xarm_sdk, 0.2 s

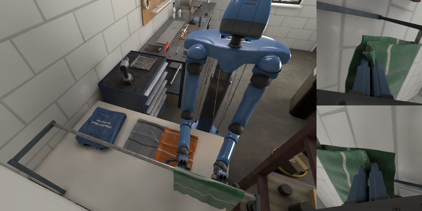R 795 -113 1091, 85 11 51, 51 1 -86, 9. L 796 81 1085, 84 -5 55, -55 1 84, 7. Base. Camera 1064 -111 1902, -63 -25 -74, -35 94 -2
right.set_servo_cartesian([794.6, -113.0, 1091.2, -59.4, -2.9, -84.4])
right.set_gripper_position(81)
left.set_servo_cartesian([796.4, 81.1, 1084.8, 56.8, -1.0, 86.9])
left.set_gripper_position(65)
base.move(0.0, 0.0, 0.0)

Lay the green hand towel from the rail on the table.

right.set_servo_cartesian([775.4, -115.2, 1103.3, -62.4, -2.7, -83.7])
right.set_gripper_position(55)
left.set_servo_cartesian([777.4, 82.7, 1097.0, 60.3, -2.6, 83.8])
left.set_gripper_position(44)
base.move(0.0, 0.1, 0.0)
